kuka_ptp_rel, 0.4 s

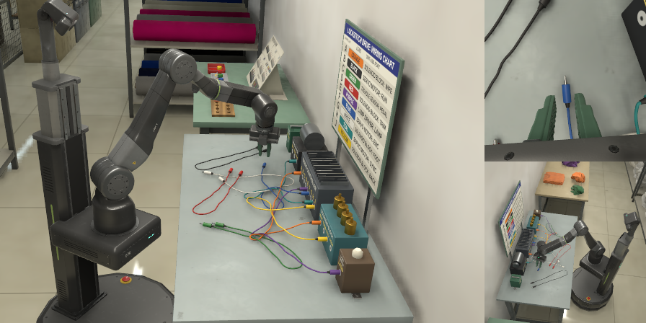R joints -61 41 66 14 60 -51, 376 533 65, -7 28 -96, 96 27 1, 22. Torso joints 296. Base. Camera 1137 -1179 921, -40 81 -43, 88 47 5

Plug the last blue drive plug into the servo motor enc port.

PTP_REL {A1 0.19, A2 0.92, A3 -0.04, A4 0.58, A5 -0.59, A6 -0.80}
